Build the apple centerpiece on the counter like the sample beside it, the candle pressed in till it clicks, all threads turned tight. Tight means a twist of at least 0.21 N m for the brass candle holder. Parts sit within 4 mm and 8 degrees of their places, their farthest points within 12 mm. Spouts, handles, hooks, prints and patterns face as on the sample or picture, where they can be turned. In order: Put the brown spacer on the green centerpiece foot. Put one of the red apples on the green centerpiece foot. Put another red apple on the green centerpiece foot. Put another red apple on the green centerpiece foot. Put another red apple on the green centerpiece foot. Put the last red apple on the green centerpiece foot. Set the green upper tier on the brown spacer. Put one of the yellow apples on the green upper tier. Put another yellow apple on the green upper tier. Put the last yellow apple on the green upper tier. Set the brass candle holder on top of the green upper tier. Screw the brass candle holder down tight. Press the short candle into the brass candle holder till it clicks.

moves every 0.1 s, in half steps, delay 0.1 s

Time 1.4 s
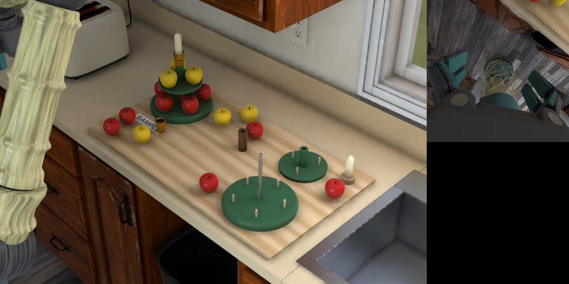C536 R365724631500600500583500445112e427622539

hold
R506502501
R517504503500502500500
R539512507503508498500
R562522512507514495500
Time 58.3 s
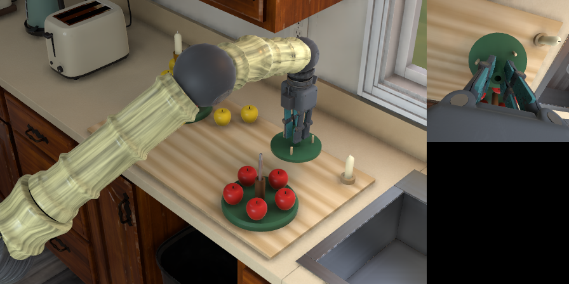C536 R544758618500600501565501424021e488659520

R452414446498484501500e477444426
R446418441498482501500e477446419
R441432431498484501500e476454411
R438450424498486501500e476460407
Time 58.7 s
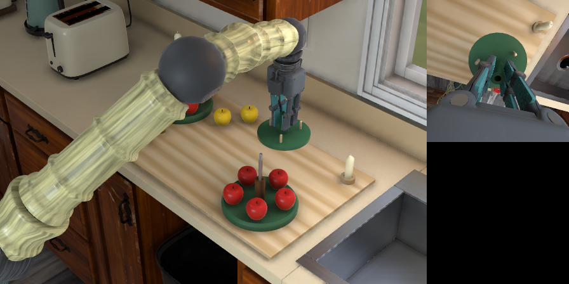C536 R533742605500600501574501432021e483647502

R439476421498490501500e480470409
R445496426e485478420
R459508446498498501500
R475512469
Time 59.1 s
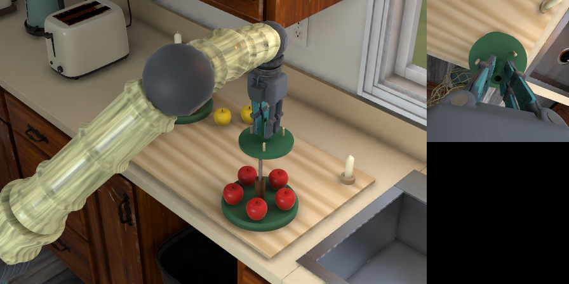C536 R522739590500600501577500436021e479642484

R488510486
hold
hold
hold
R498508501500502500500
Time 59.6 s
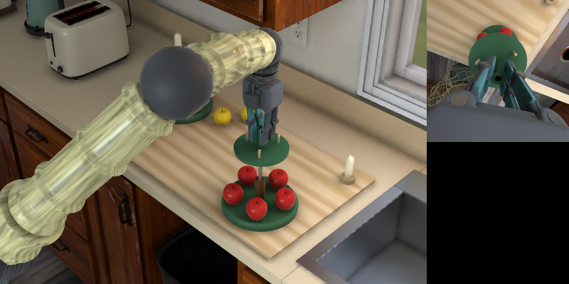C536 R521741588500600500577500436021e479642483

R498518501
R498526501500502500500
R498532501
R498536501e513514508
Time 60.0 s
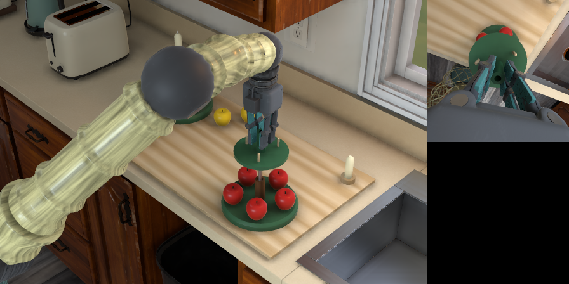C536 R521745588500600500576500435021e480643485

R498540501
R500550500
R499558498
R497552500
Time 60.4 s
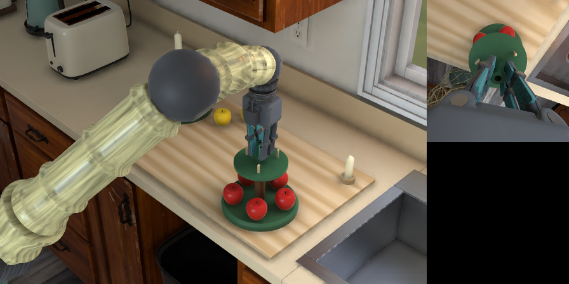C536 R521756588500600500576500435021e483646488

R498538501e514516510
R498524501
R499512498
R497504500
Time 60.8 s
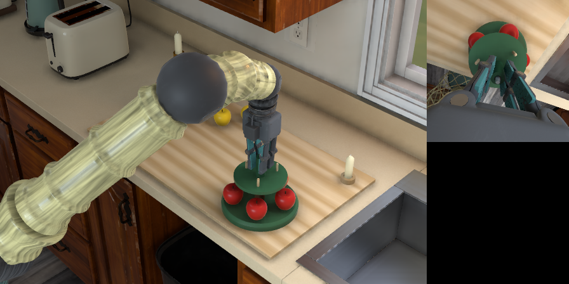C536 R521764588500600500576500435021e485648489

hold
hold
hold
R500500500500500500519
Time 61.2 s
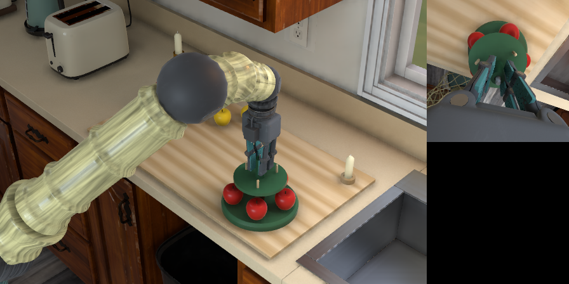C536 R520764588500600500576500435021e485648489

hold
hold
hold
R498496501
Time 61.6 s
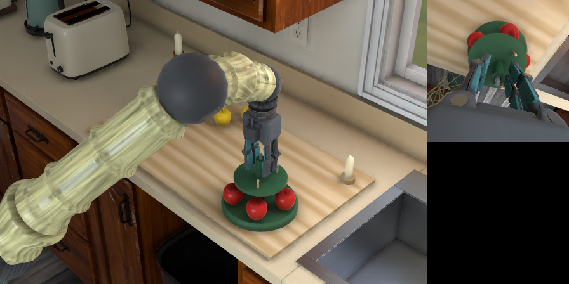C536 R521764588500600500576500435040e485648489

R498486501
R498472501
R502450506
R506434515
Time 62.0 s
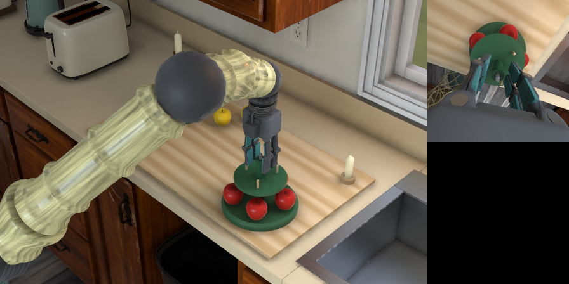C536 R521758589500600500576500435040e483646488

R511440539e494494519
R511460564502500499500
R505486587505500497500
R493504598507500493500
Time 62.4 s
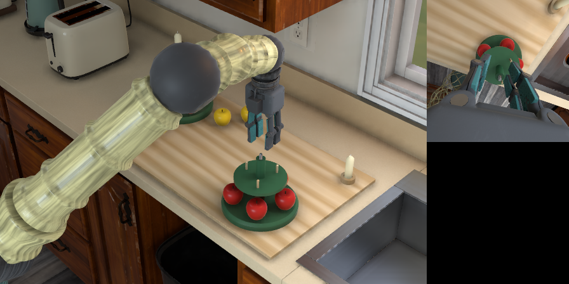C536 R523749602501600502576501435040e482646497

R480518600509500491500
R472524598509500491500e493508576
R468530596510500490500
R465534593513500491526
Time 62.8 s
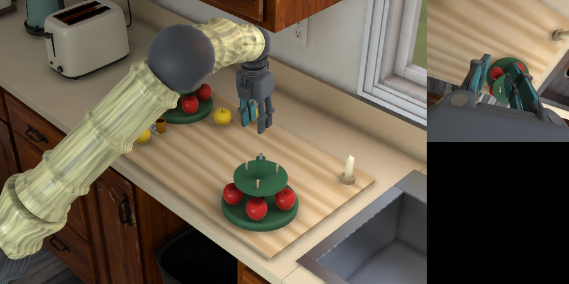C536 R518754623507599508576500435040e479647515

R460534592513500491500
R460534592513500491500
R460536592511500492500e477512575
R460538589510500490500e476516576
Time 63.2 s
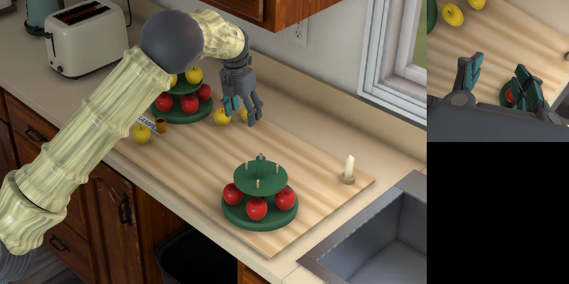C536 R509761643513598516576500435066e474648532

R460538589510498490500
R462538591510498493500
R463540593508500494500
R466542590507500495500
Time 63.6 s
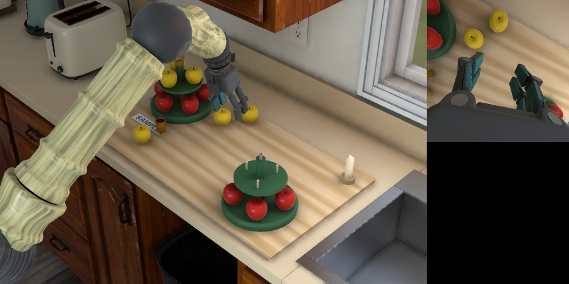C536 R501770663518596522576500435066e467654550

R470540582505500497500
R476534573
R485526552e493536542
R493516532
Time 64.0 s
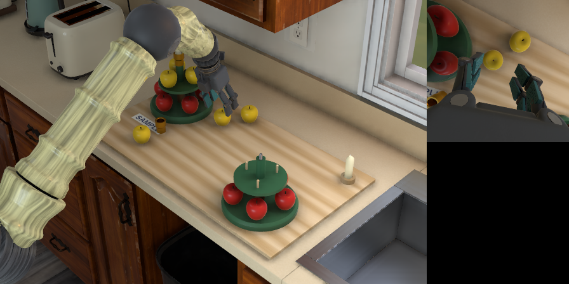C536 R496777679520595523576500435066e463662564

R498506514
R498500504
hold
hold
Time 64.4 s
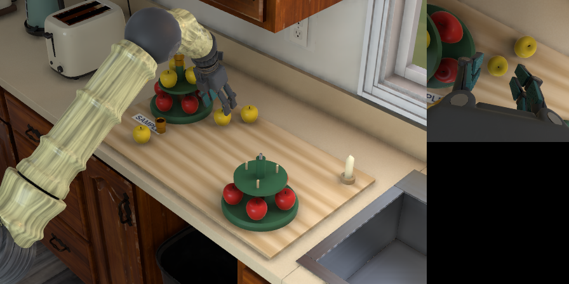C536 R495778681520595523576500435066e462663565

hold
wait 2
R502498499
hold
hold
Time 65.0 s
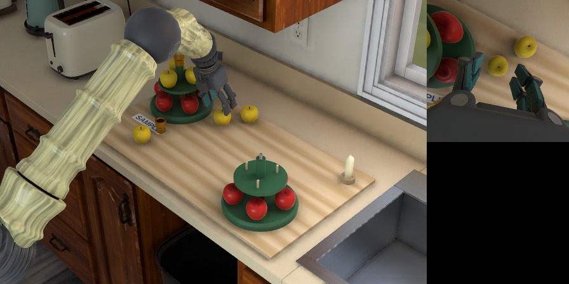C536 R496778680520595524576500435066e463663565

hold
R500510500
R503524500
R505540504
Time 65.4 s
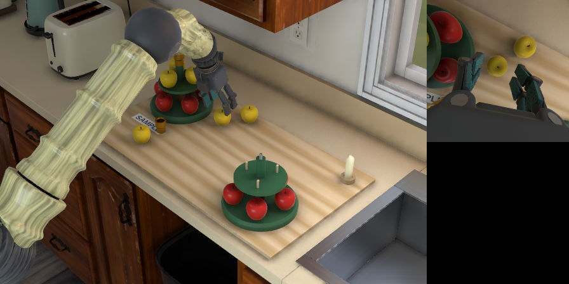C536 R496780680520595524576500435066e463665566

R506550508
R503544508
R502528503
R502512499
